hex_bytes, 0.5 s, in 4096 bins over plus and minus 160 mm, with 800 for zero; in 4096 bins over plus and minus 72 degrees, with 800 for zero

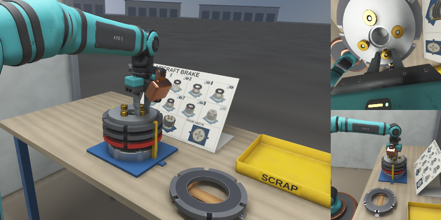R -67 307 807, 0 100 0, 70 0 71, 31. Camera 482, 1 35 94, 100 -4 0

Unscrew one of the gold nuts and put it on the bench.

8038038057FE7FC2F6FF6
